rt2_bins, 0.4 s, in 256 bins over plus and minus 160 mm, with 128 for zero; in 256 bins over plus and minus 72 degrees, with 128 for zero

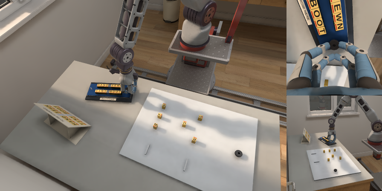R 732 -222 43, 0 0 -100, -100 -9 0, 19, tips 17 -17 146, 18 18 146, -18 5 145, -18 -4 145. Camera 1184 109 758, -50 -29 -82, -39 92 -8

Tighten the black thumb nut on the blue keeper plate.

0 128 128 128 128 128 128 176 127 94 139 129 166 146 128 128 128 128 128 128
